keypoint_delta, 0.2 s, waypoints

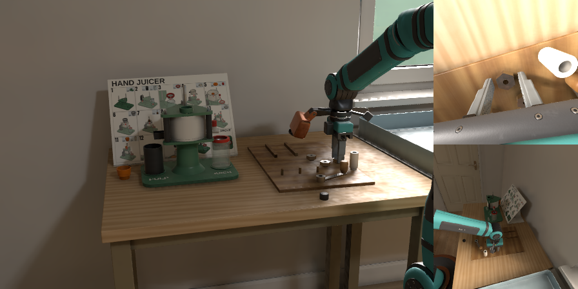R 369 473 1407, 0 100 0, 8 0 -100, 41. Camera 505, -1 29 96, 100 3 0

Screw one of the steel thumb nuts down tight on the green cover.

R500505500
